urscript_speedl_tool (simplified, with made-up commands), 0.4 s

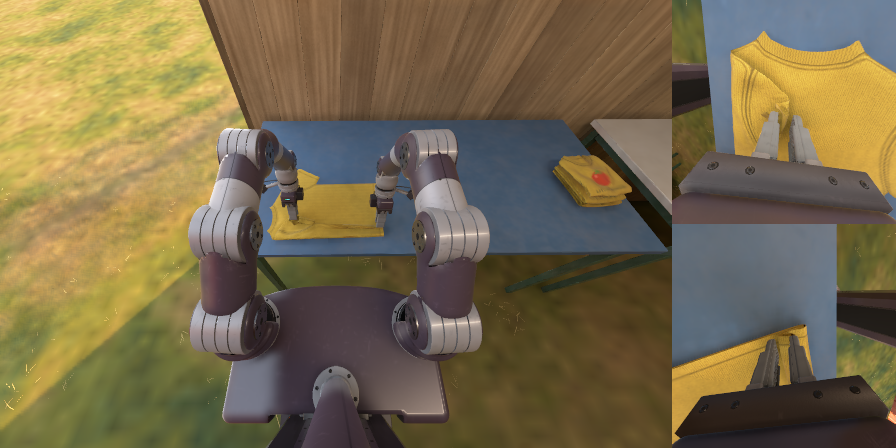R 165 726 426, 0 94 -34, 0 -34 -94, 18. L -161 725 459, 0 96 -28, 0 28 96, 18. Base. Head 0 60. Camera 759, 0 87 50, 100 0 0

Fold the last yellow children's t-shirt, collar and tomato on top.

right: speedl(in_tool([0.000, 0.006, -0.041, 0.18, 0.00, 0.00]), a=5)
right: rq_move(198)
left: speedl(in_tool([0.000, -0.013, -0.068, -0.21, 0.00, 0.00]), a=5)
left: rq_move(186)
set_base([0.000, 0.000, 0.000])
set_head([0.00, 0.00])
